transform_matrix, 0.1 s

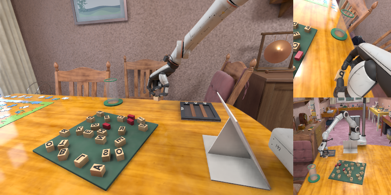R 604 -414 88, 4 20 -98, 85 -52 -7, 16, tips 24 39 155, 25 90 157, 9 64 89, -14 61 80, -31 59 73. Base. Camera 471 361 376, 23 -91 -35, -97 -23 -4
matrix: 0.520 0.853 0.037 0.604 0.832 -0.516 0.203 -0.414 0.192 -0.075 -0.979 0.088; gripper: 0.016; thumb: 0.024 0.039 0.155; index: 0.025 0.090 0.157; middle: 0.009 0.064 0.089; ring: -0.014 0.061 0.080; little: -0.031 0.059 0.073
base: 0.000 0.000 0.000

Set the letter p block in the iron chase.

matrix: 0.409 0.913 0.007 0.557 0.891 -0.400 0.214 -0.438 0.198 -0.082 -0.977 0.088; gripper: 0.001; thumb: 0.025 0.053 0.150; index: 0.027 0.078 0.151; middle: 0.009 0.063 0.089; ring: -0.015 0.061 0.080
